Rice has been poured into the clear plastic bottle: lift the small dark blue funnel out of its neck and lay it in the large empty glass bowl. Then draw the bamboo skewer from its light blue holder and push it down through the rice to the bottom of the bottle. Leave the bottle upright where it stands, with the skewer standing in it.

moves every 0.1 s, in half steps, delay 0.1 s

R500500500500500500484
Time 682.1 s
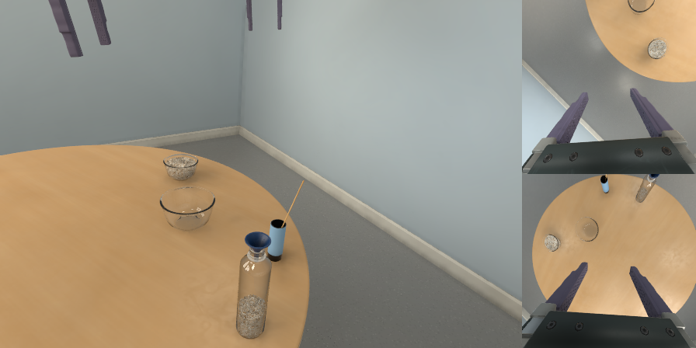C527 R430526402513599509489510401080e368467384 L505521539511599487401512507080e448467570

R513500493497502496500
R532500483497502489500
R556500469494504481500
R576500457491506475500
R590498451489508469500
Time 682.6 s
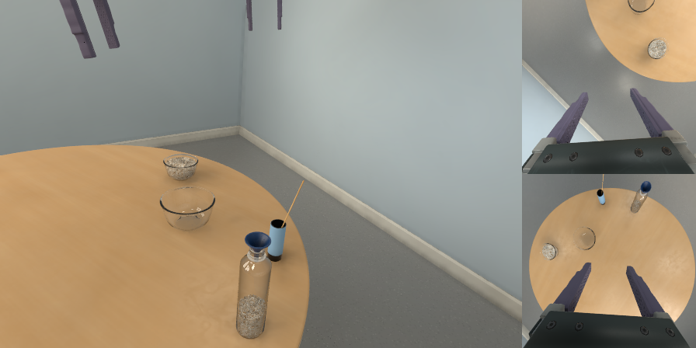C527 R440526397524597504487508401064e371468383 L505521539511599487401512506080e448467570

R596496447488508467500
R599496447489510465500
R600496445489510465500
R600496445488508464500
R598496444488508464500
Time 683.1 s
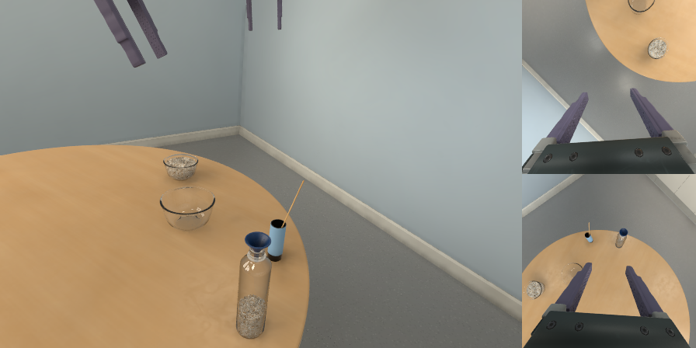C527 R462525384548587494481504402064e377473384 L505521539511599487401512506080e448467570

R597496446487508466500
R597494446487510466500
R594494448488510467500
R588494450490508468500
R572494459492506473500
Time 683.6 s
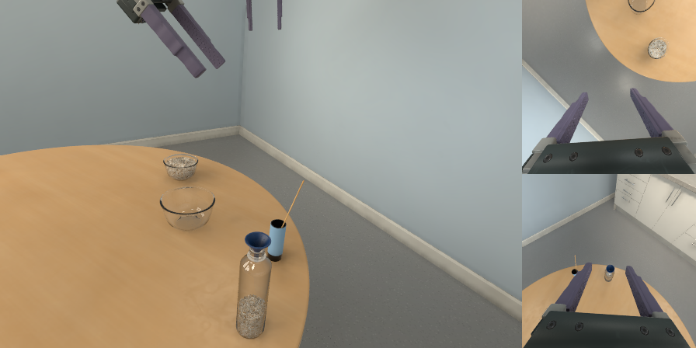C527 R487524371570569482475501403064e388482389 L505521539511599487401512506080e448467570

R552496471493506480500
R530498482495504488500
R513500493
hold
hold
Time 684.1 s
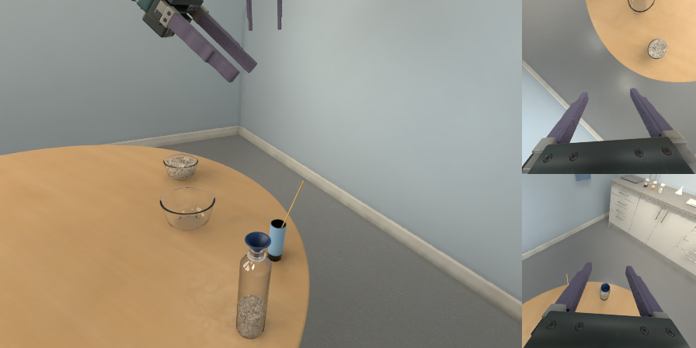C527 R496523365577559477472500404064e396485392 L505521539511599487401512506080e448467570

hold
R500504500 L500502500
R500510500e500510500 L500510500e500510500
R500520500e500522500 L500522500e500522500
R500532500e498534499 L500532500e500534500
R500540500e500542500 L500540500e500540500
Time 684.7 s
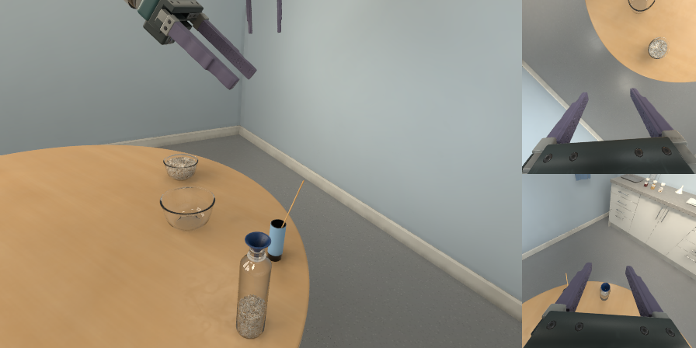C527 R496526365577559477472500404064e396487392 L505525539511599487401512506080e448469570

R500550500e500546500 L500548500e500546500
R500556500e501548503 L500556500e498550499
R500556500e501548503 L500556500e498548499
R500548500e499546502 L500550500e498546499
R500544500e500544500 L500544500e500544500
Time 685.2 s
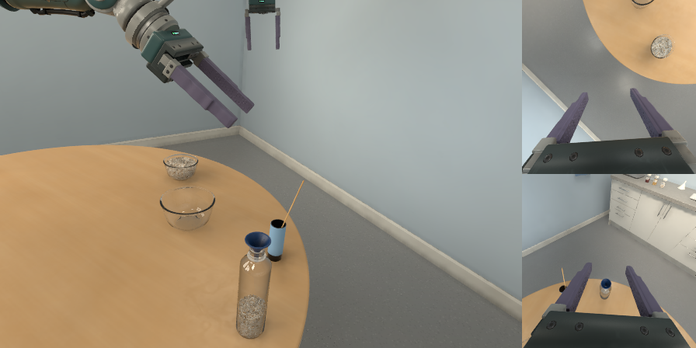C527 R496539365577559477472500404064e396498393 L504538539511599487401512507080e448481569

R500544500e500544500 L500544500e500544500
R500544500e498544499 L500542500e500544500
R500544500e500544500 L500542500e500544500
R500542500e498544499 L500542500e500544500
R500542500e500544500 L500544500e500544500
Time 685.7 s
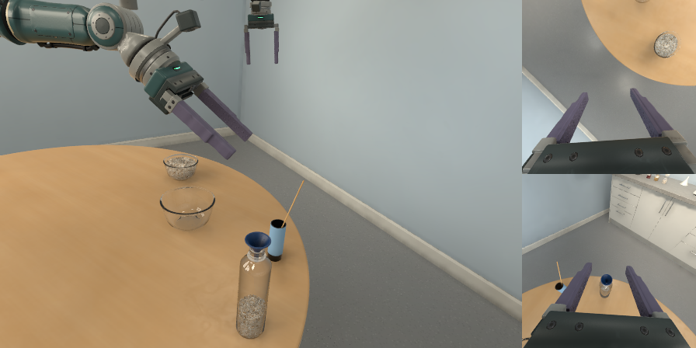C527 R496550365577559477472500404064e396509393 L504549539511599487401512506080e448492569

R500546500e500546500 L500546500e500546500
R500546500e500546500 L500546500e500546500
R500546500e500546500 L500546500e500546500
R500544500e500546500 L500546500e500546500
R500544500e500544500 L500544500e500544500
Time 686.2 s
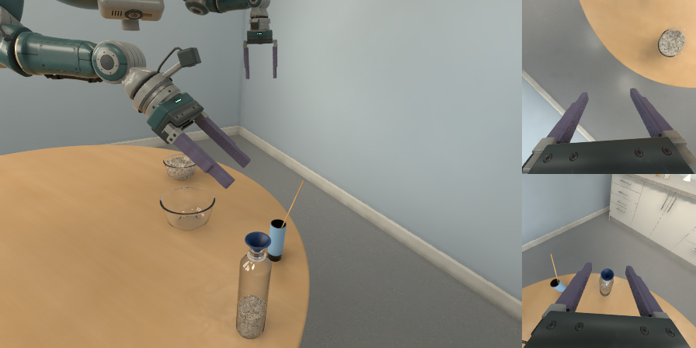C527 R496562365577559477472500404064e396521393 L504560539511599487401512506080e447504569

R500542500e498544499 L500542500e500544500
R500546500e500544500 L500544500e500544500
R500544500e500544500 L500544500e500544500
R500544500e500544500 L500544500e500544500
R500542500e498544499 L500542500e500544500
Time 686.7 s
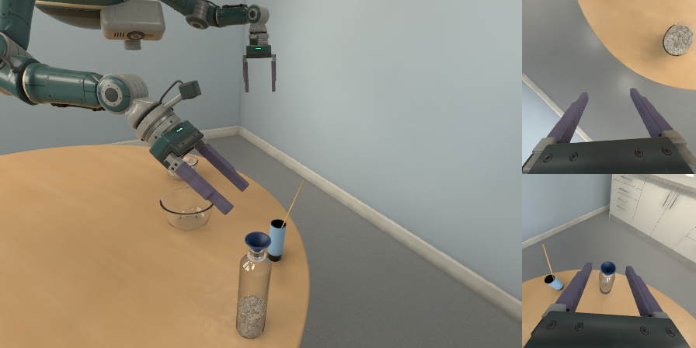C527 R496573365577559477472500404064e396532393 L504572539511599487401512506080e447515569

R500540500e498544499 L500538500e502542501
R500532500e497542496 L500530500e502540501
R500520500e499530497 L500522500e502528501
R501510498
hold
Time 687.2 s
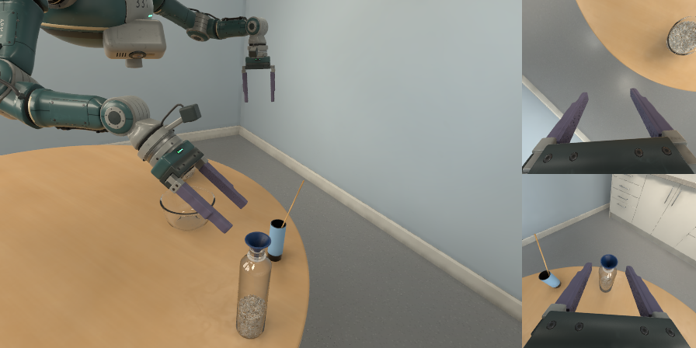C527 R496581365577559477472500404064e396543392 L504579539511599487401512506080e448526570

R500502500
hold
hold
hold
R516514495
R532530490498500499500
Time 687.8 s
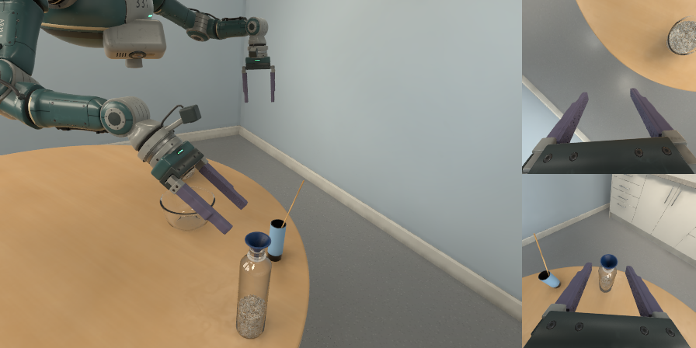C527 R496581365577559477472500404064e396543392 L504579539511599487401512506080e448526570

R544538490
R542538489
R541536488
R533530488
R520518493
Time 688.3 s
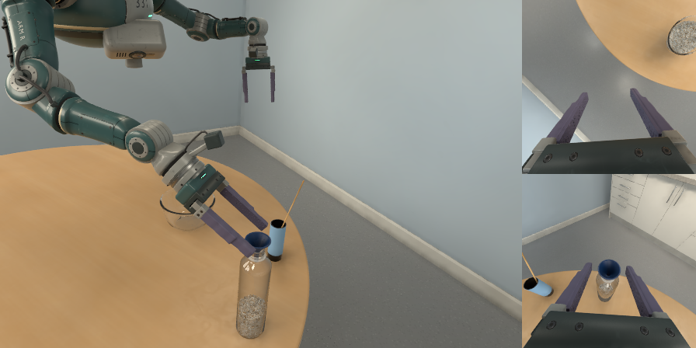C527 R507591362578559477472500404064e409542395 L504579539511599487401512506080e448526570

hold
R500502500
R500502500500500500476
hold
R500500500
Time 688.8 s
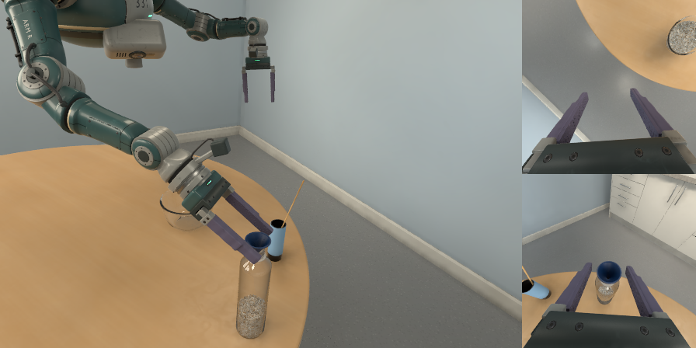C527 R508592362578559477472500404064e413541396 L504580539511599487401512506080e448526570

hold
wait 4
R500500500500500500496
hold
hold
hold
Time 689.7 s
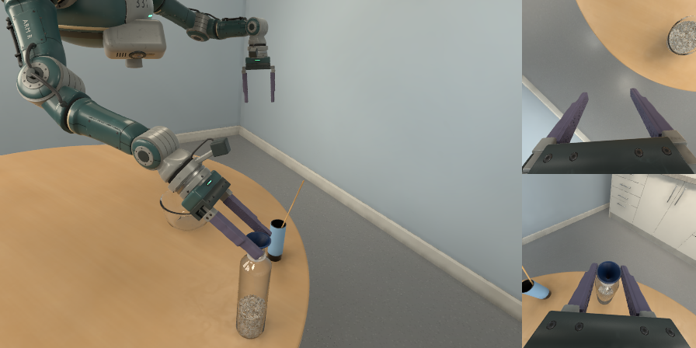C527 R508592362578559477472500404043e413541396 L504580539511599487401512506080e448526570

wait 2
R500478500
R499458502
R495444509502496501500
R488448523502492501500
R473478551500482500500
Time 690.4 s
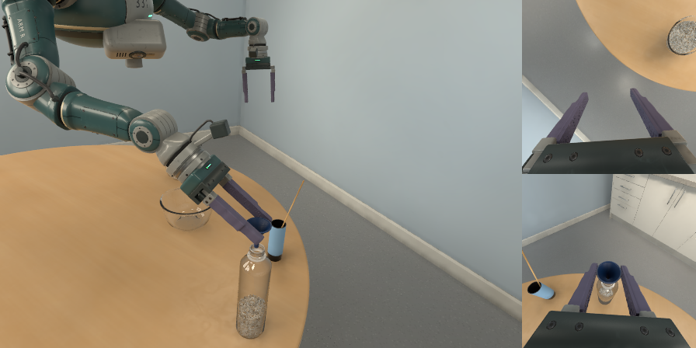C527 R508584363578559478473500404043e410541394 L504580539511599487401512506080e448526570

R457512579500474500500
R448534597501468503500
R448536601501466503500
R449536600502466501500
R446538600502466501500
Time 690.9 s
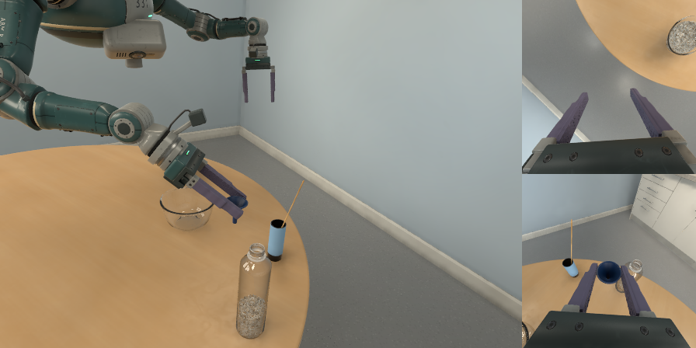C527 R497587383580560496496499400043e395543392 L504580539511599487401512506080e448526570

R444538599501466503500
R445538598499466502500
R444538599499466502500
R444536599501466503500
R444536599501466503500
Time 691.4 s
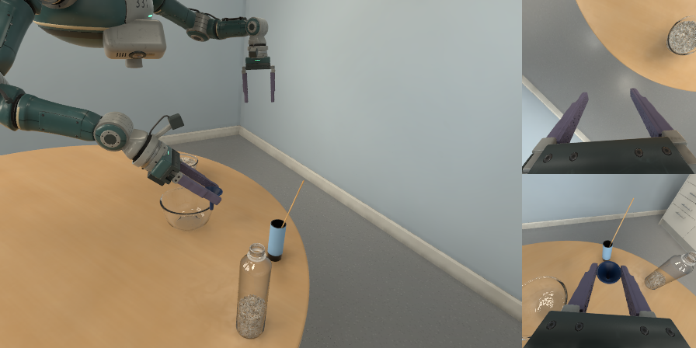C527 R482597408577561519525499403043e385542391 L504580539511599487401512506080e448526570

R443536599501466503500e492492494
R443536597502468501500e496496495
R444534595501468503500
R445534593501468503500
R449530586499470502500
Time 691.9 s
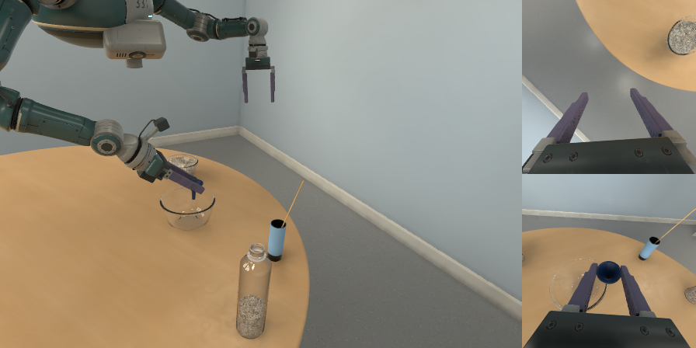C527 R468606433567562540551500414043e382542391 L504580539511599487401512506080e448526570

R460524567500476500500
R473516547500484500500
R488508523
hold
R499500502501498503500
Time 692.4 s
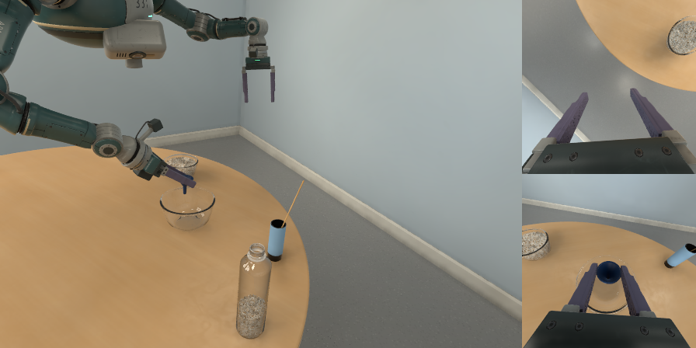C527 R460610446561563549563500423043e382544393 L504580539511599487401512506080e448526570

hold
R501500498500500500500
hold
hold
R500512500494500506500
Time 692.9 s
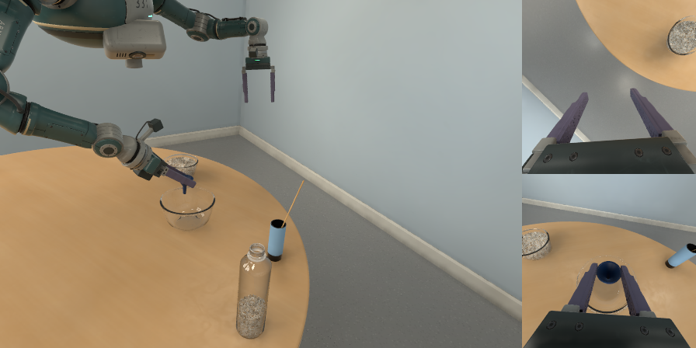C527 R460610446560563550564500423043e383543393 L504580539511599487401512506080e448526570

R500528500488500514500
R502546501484500521500
R502556501480502525500
R502560501475502530500
R503562499474502531500
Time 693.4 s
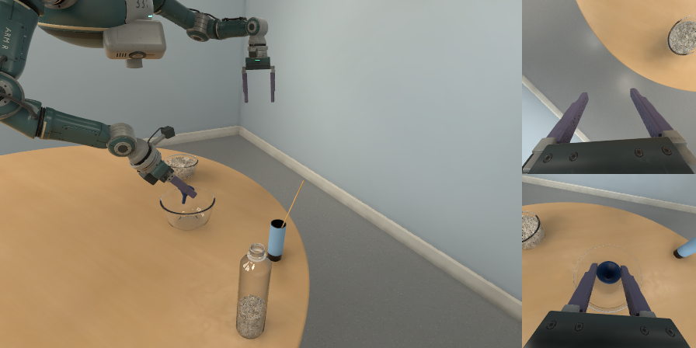C527 R461620446549577541564500423043e385549399 L504580539511599487401512506080e448526570

R501558498476500528500
R500550500481500524500
R502544501488500514500
R505538503494500506500
R508530506
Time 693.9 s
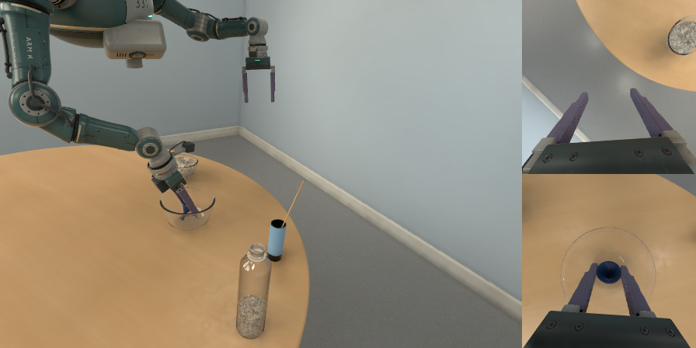C527 R461634446533590527563500423043e395554410 L505580539511599487401512506080e448526570

R512520511
R512516511
R510516507500500500515
R505510503
hold
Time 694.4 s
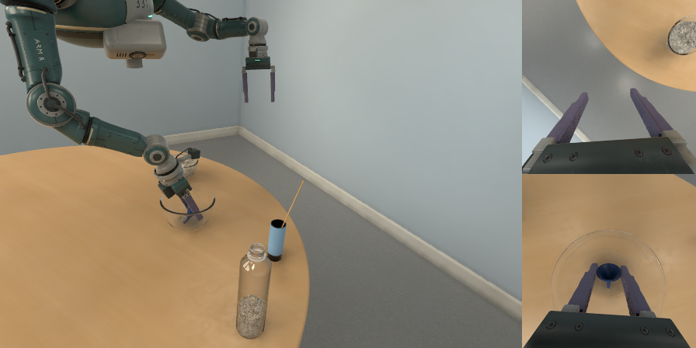C527 R464638449533591527563500423043e399556414 L505579539511599487401512506080e448526570

R499502497
hold
hold
hold
hold
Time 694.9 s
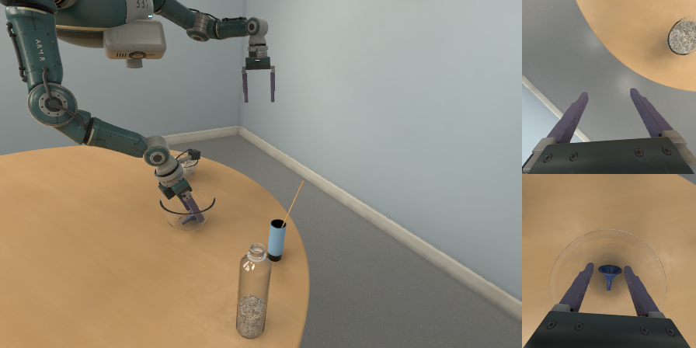C527 R464639448533591527563500423058e400556415 L504580539511599487401512506080e448526570

R497476496506500494500
R492450494510500485500
R486422488517500477500
R486402488521500473500
R494390481524502472500
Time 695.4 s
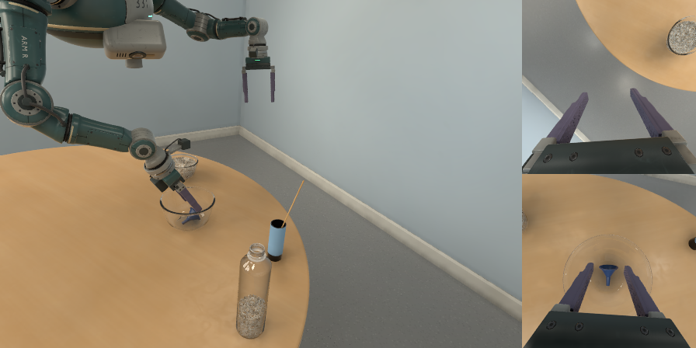C527 R462627447543584534563499422058e392554408 L504580539511599487401512506080e448526570

R507388474525508475478
R537404461521518482500
R568424450515528490500
R588438443511536497500e528498495 L502500501
R591446440509538500500e538506505
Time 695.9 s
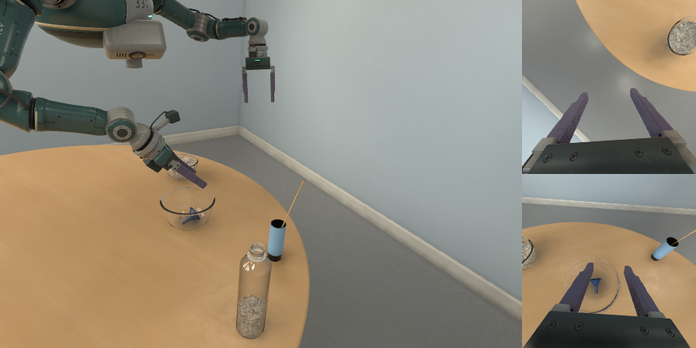C527 R471603437560570539551504414058e384546396 L504580539511599487401512506080e448526570

R590450437508538502500
R590450437510536503500
R588450438508536502500
R588450438508538502500
R587450440508538502500
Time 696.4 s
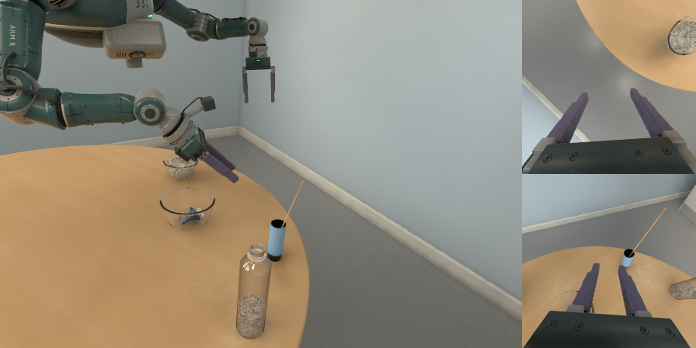C527 R494590422569569523521512403036e396547398 L505580539511599487401512506080e448526570

R588450438508538502500
R584452441508536502500
R578456444506532501500
R562464456504526500500
R542476468502518501500
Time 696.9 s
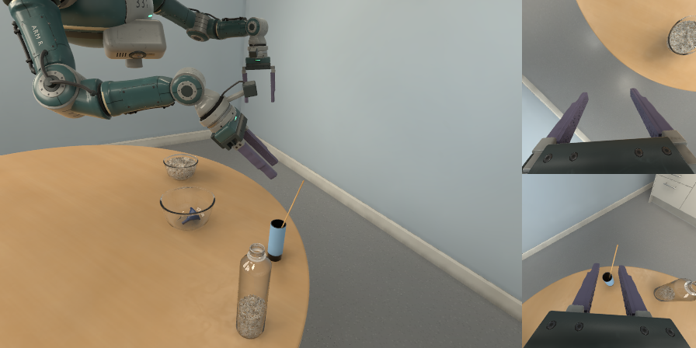C527 R515578407572569507491519402036e415545402 L505580539511599487401512506080e448526570

R520488484502510501500
hold
hold
hold
hold
R511512501
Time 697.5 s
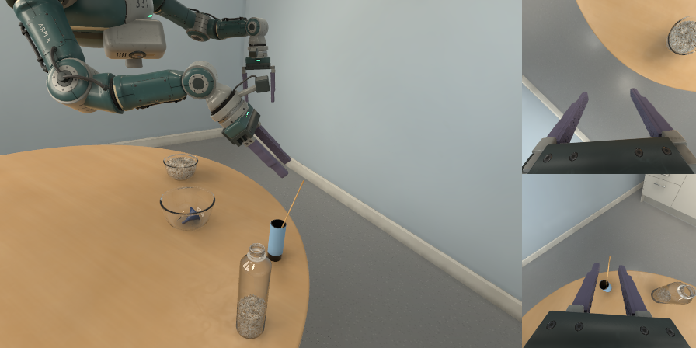C527 R519576404572569503485521403036e421542404 L505580539511599487401512506080e448526570

R522524501
R531532501
R533536502498502499500
R534538500
R533536502
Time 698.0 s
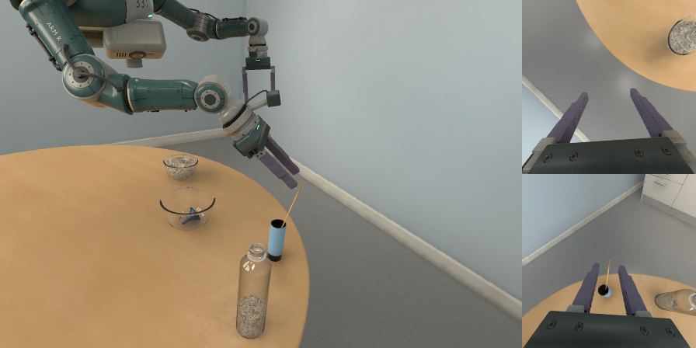C527 R525583405572569502484520403036e426540407 L505580539511599487401512506080e448526570

R530530500
R524524502499500502500
R513514500
hold
hold
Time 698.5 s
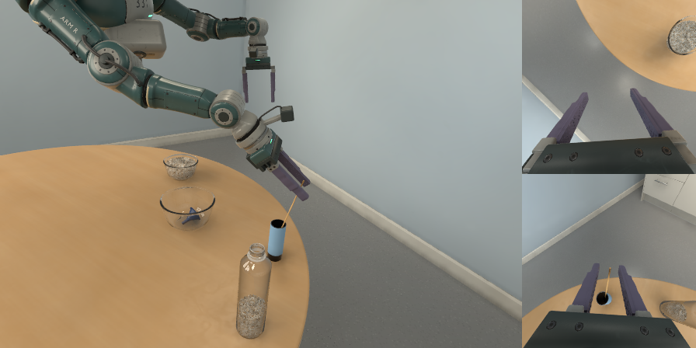C527 R531589405572570502484520403036e435534413 L505580539511599487401512506080e448526570

R500500500500500500464
hold
hold
hold
hold
hold
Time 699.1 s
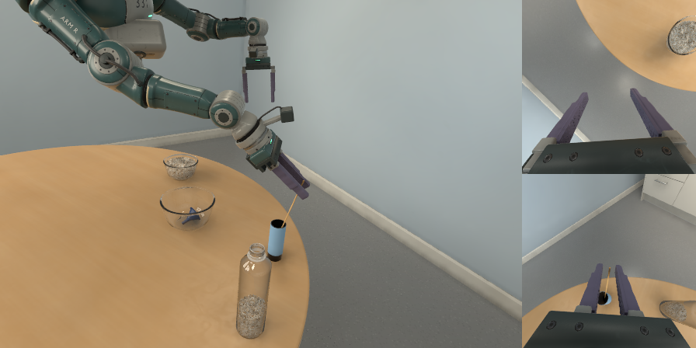C527 R531589405572570502484520403019e435534413 L505580539511599487401512506080e448526570

hold
hold
hold
hold
R502476496
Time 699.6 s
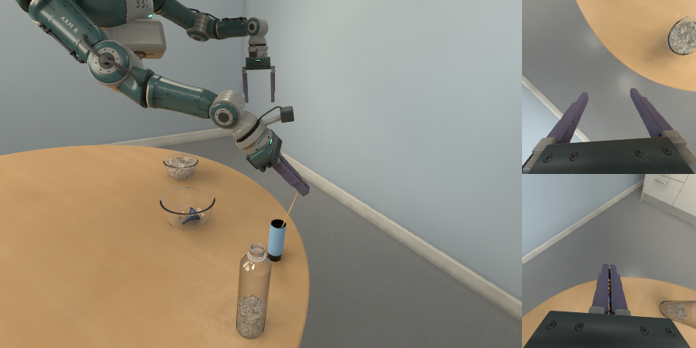C527 R531589405572570502484520403002e435534413 L505580539511599487401512506080e448526570

R503450495
R506426489
R506414489
R508408489501500498500
R507406488
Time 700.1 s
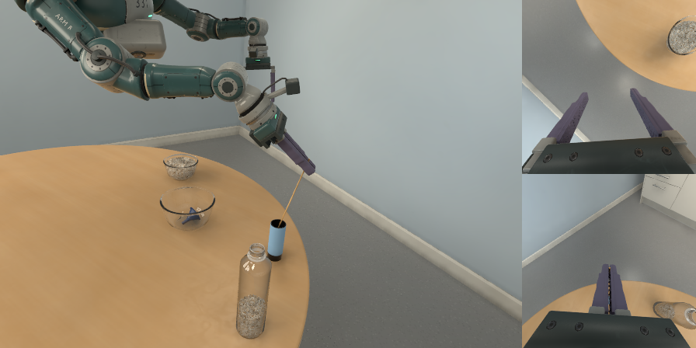C527 R532574403572570502484519403002e434533409 L505580539511599487401512506080e448526570

R501406480498500499500
R494406469495502497500
R476416451490506493500
R461424434487508491500e469502461
R451430422485510490500
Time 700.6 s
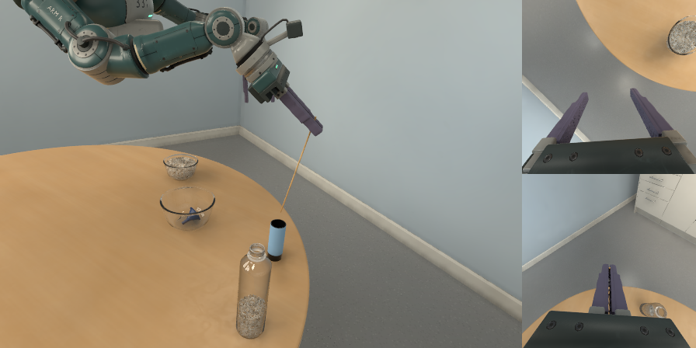C527 R529551395574567497482516403002e433527402 L505580539511599487401512506080e448526570

R451432417483510489500
R450442416483510489500
R447450417482510491500
R446466419486508492500
R450482421488508493500
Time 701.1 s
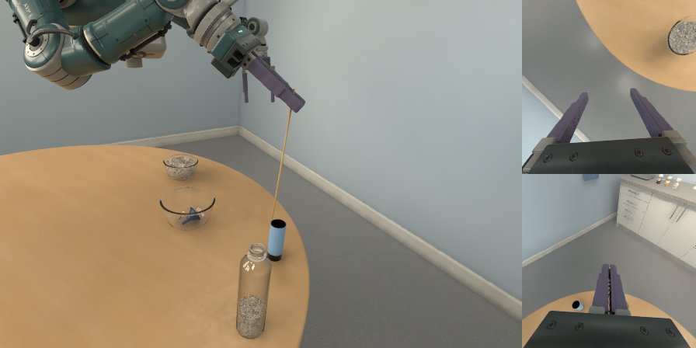C527 R517535374579558481474504403002e422528391 L505580539511599487401512506080e448525570

R460494435
R470500454495504497500
R484502475
hold
R501500498
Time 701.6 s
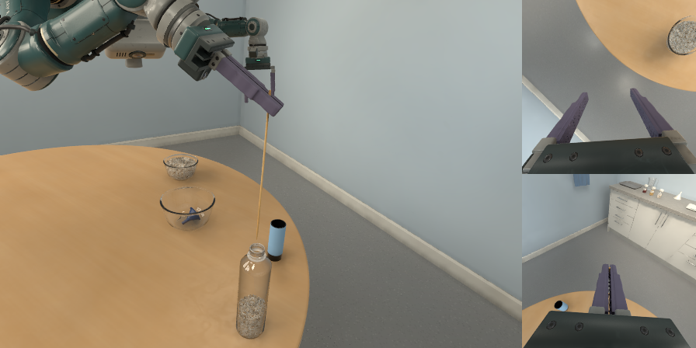C527 R509534362580554476471500404002e412527385 L505580539511599487401512506080e448525570

R500500500
hold
R500510500
R503526499
R502542501501498498500
R502552501
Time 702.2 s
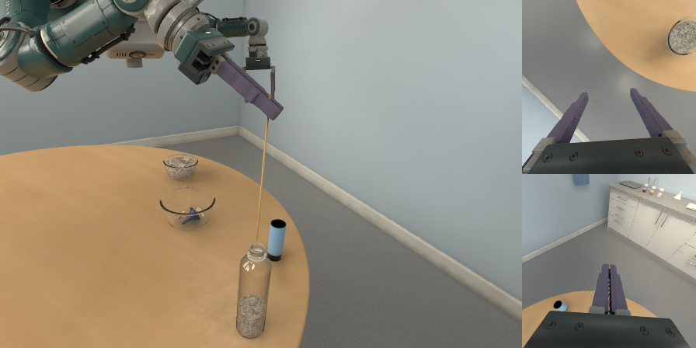C527 R509536361580554476471500404002e412528385 L505580539511599487401512506080e448525570

R502564501
R502580501
R500592500
R500598500
R500592500
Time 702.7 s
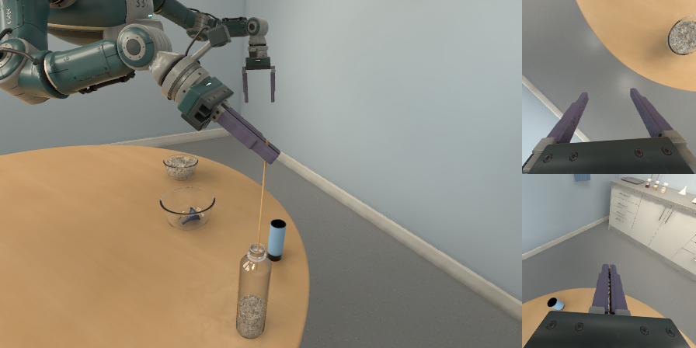C527 R509554362581554477472500404002e408535388 L505580539511599487401512506080e448525570

R499582502
R497566501
R500556500
R500550500
R500548500
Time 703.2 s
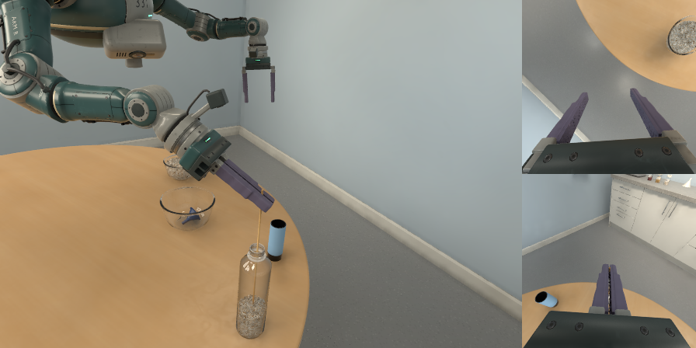C527 R509575362581554477472500404002e408540393 L505580539511599487401512506080e448525570

R500548500
R500544500
R500530500
R500514500
hold
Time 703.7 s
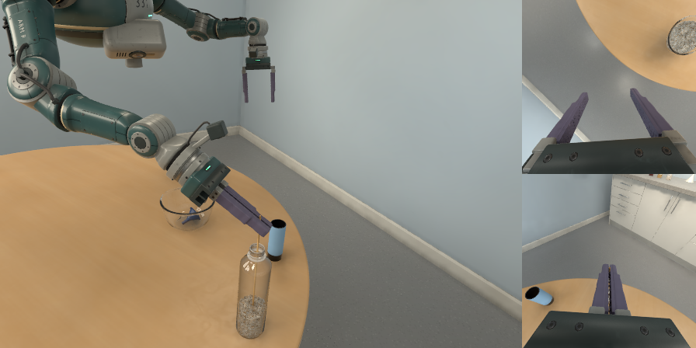C527 R509585362581554477472500404002e410541395 L505580539511599487401512506080e448525570

hold
hold
R498504499499500502500
R498508499
R498512499501502503500
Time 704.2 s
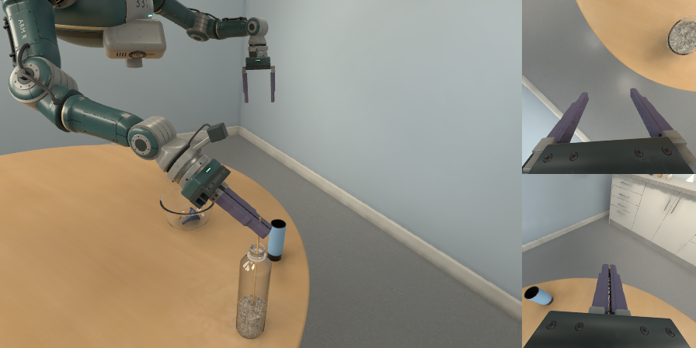C527 R509585362581554476472500404002e410541395 L505580539511599487401512506080e448525570

R498512499
R499512497
R500514500
R499500502
hold
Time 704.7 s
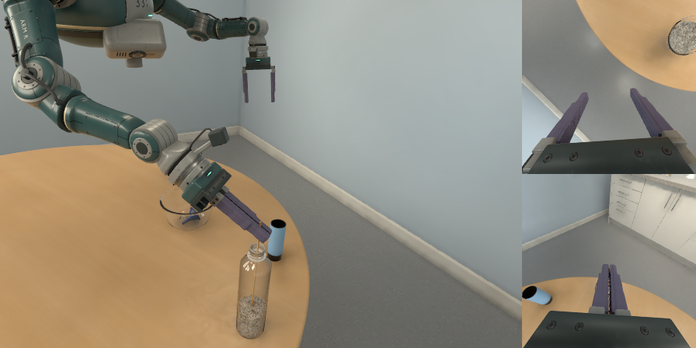C527 R510587361580555476471501404002e411541396 L505580538511599487401512506080e448525570

hold
hold
hold
hold
hold
